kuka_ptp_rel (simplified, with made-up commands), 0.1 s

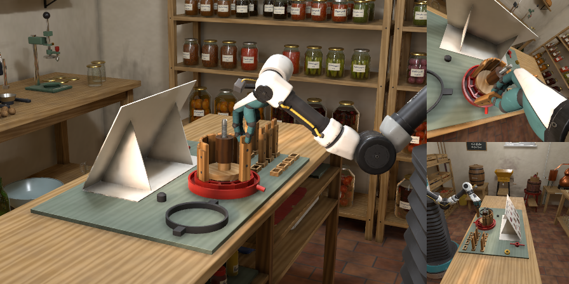R joints 36 -6 91 -34 -100 38, 551 -275 187, 0 -1 -100, 65 -76 1, 5, tips 15 36 124, 24 56 125, 7 56 125, -10 43 56, -22 42 51. Torso joints 415. Base. Camera 473 1258 639, 10 -95 -29, -99 -11 0

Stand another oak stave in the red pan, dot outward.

PTP_REL {A1 0.50, A2 0.50, A3 -1.08, A4 0.13, A5 0.32, A6 0.60}
GRIP(0.0)
